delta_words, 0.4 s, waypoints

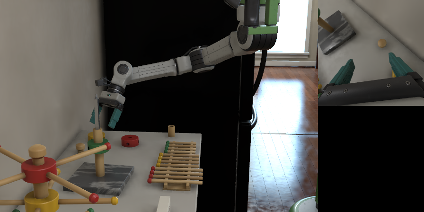R -227 556 1697, -35 80 -48, -78 3 62, 94. Base. Camera 671, 0 28 96, 100 1 0

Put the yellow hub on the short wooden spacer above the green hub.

R left 18 down 52 away 121 tipaway 1 cw 18 tipleft 1 B500500500
